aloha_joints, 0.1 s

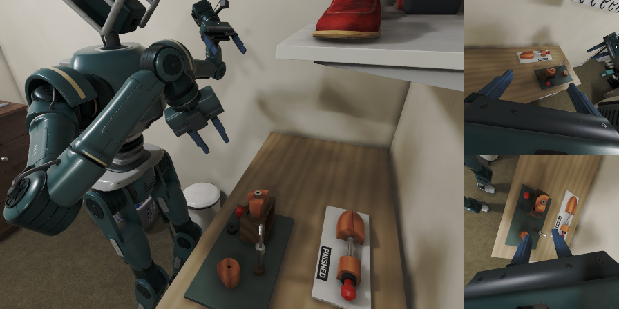R joints 73 44 -44 121 -91 100 -58, 416 -128 390, 25 37 -89, 73 54 43, 40. L joints 2 71 73 144 -61 96 32, 257 285 509, 72 -41 -56, -44 -90 10, 110. Torso joints 482. Base. Camera 698 -606 686, -38 77 -51, 90 43 -3
[0.026, 1.246, 1.275, 2.509, -1.066, 1.673, 0.565, 1.00, 1.270, 0.766, -0.771, 2.105, -1.596, 1.737, -1.010, 0.37, 0.482, 0.000, 0.000, 0.000]

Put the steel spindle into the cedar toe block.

[0.026, 1.246, 1.275, 2.507, -1.066, 1.673, 0.564, 1.00, 1.313, 0.703, -0.923, 1.939, -1.659, 1.757, -1.419, 0.37, 0.481, 0.000, 0.000, 0.000]
